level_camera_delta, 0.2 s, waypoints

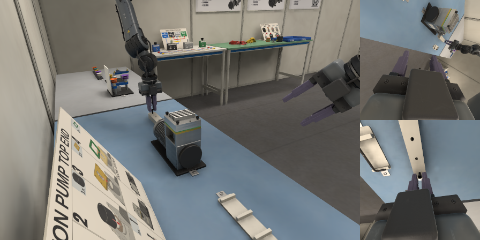R -141 383 981, 0 100 0, -90 0 -44, 13. L 272 207 498, -53 71 47, -53 -71 47, 58. Base. Camera 434, -1 42 91, 100 3 0

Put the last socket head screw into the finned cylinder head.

R500500500500500500487 L500500500 B500500500
